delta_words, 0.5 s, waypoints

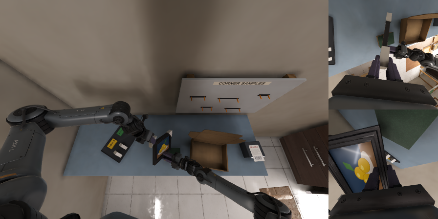R 3 881 85, -85 37 38, -4 67 -74, 26. L -73 689 147, 35 93 -14, 85 -38 -37, 22. Base. Head 15 63. Camera 1008, 0 89 45, 100 0 0

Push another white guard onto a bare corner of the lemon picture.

R left 1 tipaway 0 close 26 L right 3 down 10 near 2 tipnear 1 tipright 1 close 2 B500500500 E501500
